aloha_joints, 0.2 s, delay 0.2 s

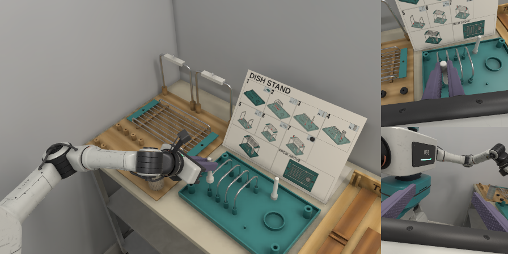R joints 28 54 -3 92 -31 106 -63, 340 -246 247, -34 94 -7, 94 34 -2, 128. L joints 82 38 -67 100 -139 86 62, 659 211 192, 75 11 -65, 15 -99 0, 12. Torso joints 293. Base. Camera 261 -365 990, 38 63 -68, 83 -56 -7
[1.423, 0.664, -1.173, 1.738, -2.422, 1.508, 1.086, 0.10, 0.484, 0.939, -0.060, 1.606, -0.541, 1.850, -1.094, 1.00, 0.293, 0.000, 0.000, 0.000]

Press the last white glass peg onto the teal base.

[1.436, 0.445, -1.209, 1.604, -2.459, 1.467, 1.067, 0.00, 0.483, 0.939, -0.060, 1.607, -0.540, 1.850, -1.094, 1.00, 0.293, 0.000, 0.000, 0.000]
